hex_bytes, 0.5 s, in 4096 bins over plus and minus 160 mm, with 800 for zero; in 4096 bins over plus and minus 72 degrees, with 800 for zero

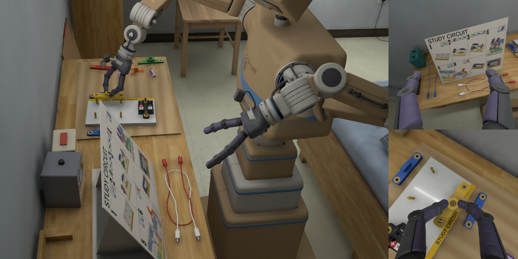R -263 940 1448, -40 88 -26, -61 -5 79, 16, tips 0 -17 145, 0 16 146. L 76 689 848, -81 58 -8, -1 12 99, 126, tips 0 75 146, 0 -74 147. Base. Camera 1016, 3 60 80, 100 -5 0

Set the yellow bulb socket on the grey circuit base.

7CD7EE87B81C8007CAFC9800800800800800800800800800800800800000800800800800800800800800800
